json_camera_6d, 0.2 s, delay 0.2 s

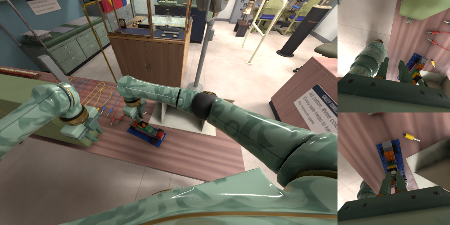R -153 30 590, 0 62 79, 46 -70 55, 14. L -293 93 460, 0 62 78, 23 -76 61, 28. Base. Camera 614, 0 -62 -79
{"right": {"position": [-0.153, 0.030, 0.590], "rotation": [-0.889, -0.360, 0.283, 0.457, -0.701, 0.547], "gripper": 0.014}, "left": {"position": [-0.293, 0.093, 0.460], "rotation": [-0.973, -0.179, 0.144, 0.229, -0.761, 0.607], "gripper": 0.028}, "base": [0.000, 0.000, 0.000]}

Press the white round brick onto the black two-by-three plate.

{"right": {"position": [-0.153, 0.031, 0.594], "rotation": [-0.889, -0.361, 0.281, 0.457, -0.702, 0.546], "gripper": 0.000}, "left": {"position": [-0.293, 0.093, 0.460], "rotation": [-0.973, -0.178, 0.144, 0.229, -0.761, 0.607], "gripper": 0.028}, "base": [0.000, 0.000, 0.000]}
